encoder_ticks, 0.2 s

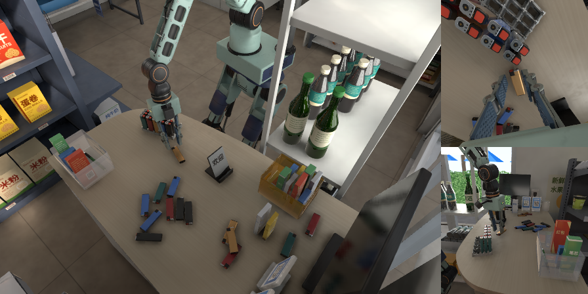R joints -11 38 -2 103 20 35 96, 532 137 45, 5 20 -98, -98 22 -1, 34. Torso joints 384. Base. Camera 874 769 866, -43 -47 -77, -74 67 0
1923,2481,2030,3224,2278,2449,3143,34,384,0,0,2048

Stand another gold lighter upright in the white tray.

1929,2488,2034,3222,2284,2449,3137,34,384,0,0,2048
